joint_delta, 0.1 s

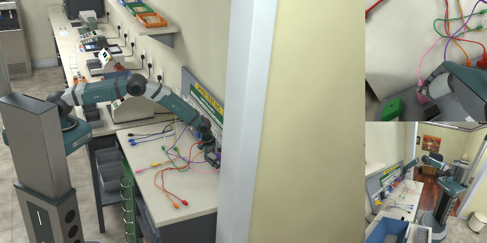R joints 56 70 62 29 -133, 429 -609 908, 0 -79 -61, 31 59 -75, 0, tips 23 41 123, 15 62 126, 6 45 63. Torso joints 769. Base. Camera -947 -1194 2007, 75 44 -50, 50 -86 0

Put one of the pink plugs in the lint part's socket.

R500499503498501500t500498500i500502500m500500500 B500500500
